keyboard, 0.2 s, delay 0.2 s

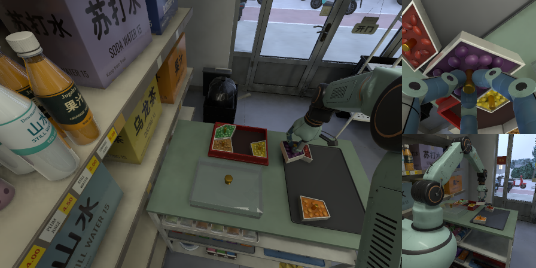R 372 593 465, -1 100 8, -98 1 -20, 8, tips 0 -12 146, 11 6 146, -10 6 147. Base. Camera 724, 0 75 66, 100 0 0

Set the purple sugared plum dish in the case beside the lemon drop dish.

> a33 f3 w46 e3 x8
